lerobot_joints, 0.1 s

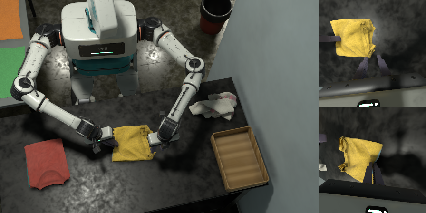R joints 103 21 -115 85 -57 48 50, 503 22 20, 0 46 -89, 0 -89 -46, 5. L joints 104 33 -102 68 107 -87 -136, 573 210 94, 0 -11 -99, -17 98 -11, 36. Torso joints 199. Base. Camera 1182 7 1882, -41 12 -90, 13 99 7
{"right_j1.pos": 103.0, "right_j2.pos": 20.6, "right_j3.pos": -115.2, "right_j4.pos": 84.9, "right_j5.pos": -56.6, "right_j6.pos": 48.5, "right_j7.pos": 49.5, "right_grip.pos": 4, "left_j1.pos": 103.8, "left_j2.pos": 32.6, "left_j3.pos": -101.6, "left_j4.pos": 68.3, "left_j5.pos": 107.3, "left_j6.pos": -87.1, "left_j7.pos": -135.6, "left_grip.pos": 28, "t1.pos": 198.8, "forward.pos": 0.0, "left.pos": 0.0, "turn_left.pos": 0.0}

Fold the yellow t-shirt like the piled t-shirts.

{"right_j1.pos": 104.7, "right_j2.pos": 20.4, "right_j3.pos": -114.4, "right_j4.pos": 85.1, "right_j5.pos": -55.9, "right_j6.pos": 50.1, "right_j7.pos": 50.4, "right_grip.pos": 5, "left_j1.pos": 103.8, "left_j2.pos": 32.6, "left_j3.pos": -101.6, "left_j4.pos": 68.3, "left_j5.pos": 107.3, "left_j6.pos": -87.1, "left_j7.pos": -135.6, "left_grip.pos": 28, "t1.pos": 198.8, "forward.pos": -0.1, "left.pos": 0.0, "turn_left.pos": 0.0}
